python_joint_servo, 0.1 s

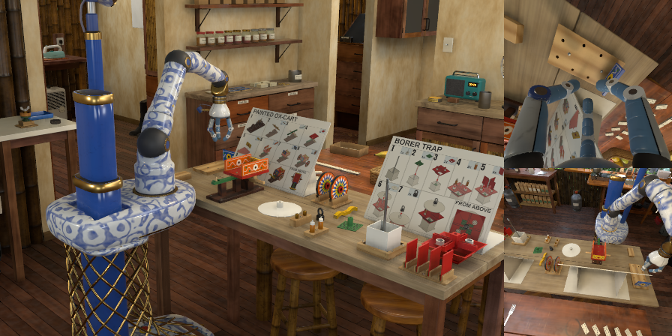R joints -30 35 -12 79 7 68 20, 547 205 138, -2 -1 -100, 100 -3 -2, 29, tips 0 -23 146, 19 12 146, -20 11 146. Torso joints 492. Base. Camera -1135 -1700 751, 67 68 -28, 71 -70 1
arm.servo_j([-0.529, 0.618, -0.201, 1.377, 0.124, 1.182, 0.341])
arm.gripper.move(0.029)
arm.move_thumb(0.000, -0.023, 0.146)
arm.move_index(0.019, 0.012, 0.146)
arm.move_middle(-0.020, 0.011, 0.146)
torso.move(0.492)
base.move(0.000, 0.000, 0.000)

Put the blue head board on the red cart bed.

arm.servo_j([-0.483, 0.762, -0.183, 1.205, 0.141, 1.193, 0.298])
arm.move_index(0.019, 0.011, 0.146)
